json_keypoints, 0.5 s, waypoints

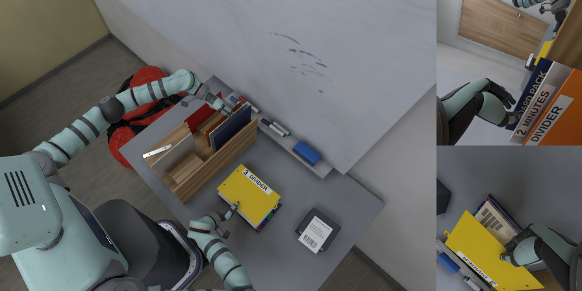R 481 -191 844, 100 4 -6, -6 -1 -100, 0, tips 13 35 104, 18 42 106, 5 43 105. L 684 64 1004, 40 -32 -86, 0 94 -34, 15, tips 13 -25 104, 17 -53 105, 3 -53 106. Base. Camera 308 -381 1872, 26 37 -89, 73 -68 -8
{"right": {"points": [361.4, -195.5, 850.7, 481.7, -190.7, 854.0, 480.6, -190.8, 834.1], "thumb": [13.0, 34.5, 104.3], "index": [17.6, 42.5, 105.6], "middle": [4.9, 43.4, 105.0]}, "left": {"points": [635.4, 102.2, 1107.1, 683.7, 80.7, 997.9, 683.5, 47.8, 1009.9], "thumb": [12.9, -25.4, 104.4], "index": [17.4, -52.8, 105.2], "middle": [3.4, -53.3, 105.6]}, "base": [0.0, 0.0, 0.000]}

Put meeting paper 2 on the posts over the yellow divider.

{"right": {"points": [362.5, -200.4, 838.6, 482.7, -194.8, 839.1, 481.2, -195.7, 819.2], "thumb": [18.5, 66.2, 86.4], "index": [15.4, 20.2, 93.4], "middle": [4.1, 33.4, 99.2]}, "left": {"points": [635.8, 94.2, 1078.6, 684.0, 72.9, 969.3, 683.8, 39.8, 981.4], "thumb": [12.4, -25.3, 105.0], "index": [17.4, -52.7, 105.2], "middle": [3.4, -53.4, 105.6]}}
